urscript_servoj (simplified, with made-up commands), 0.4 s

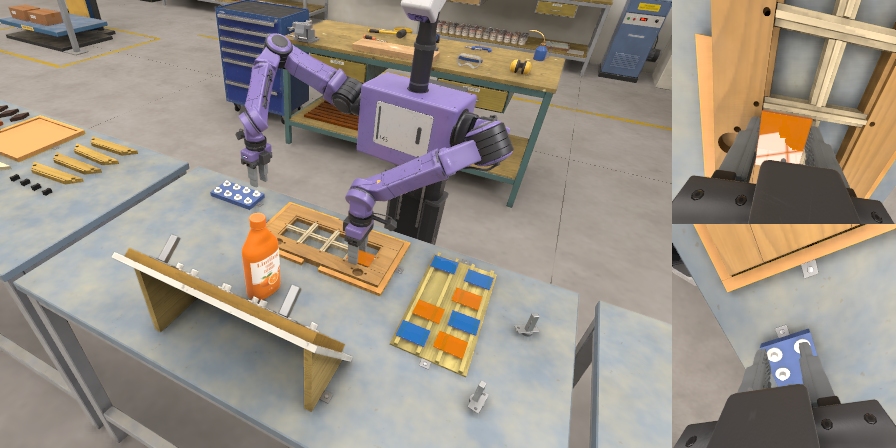R joints 154 61 15 116 -49 -79 -34, 438 -349 107, 0 0 -100, 100 -1 0, 35. L joints 115 20 49 101 -50 -66 2, 472 74 34, 0 0 -100, -99 -14 0, 52. Torso joints 801. Base. Camera 1292 537 865, -66 -44 -61, -58 82 4
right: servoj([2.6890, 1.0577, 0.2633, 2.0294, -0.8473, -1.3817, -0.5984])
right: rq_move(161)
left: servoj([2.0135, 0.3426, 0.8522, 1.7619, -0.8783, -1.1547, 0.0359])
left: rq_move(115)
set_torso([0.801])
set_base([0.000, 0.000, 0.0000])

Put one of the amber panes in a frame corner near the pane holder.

right: servoj([2.6867, 1.0565, 0.2647, 2.0278, -0.8467, -1.3812, -0.5991])
left: servoj([2.0097, 0.3403, 0.8517, 1.7593, -0.8807, -1.1530, 0.0272])
left: rq_move(74)
set_base([0.000, 0.000, 0.0004])
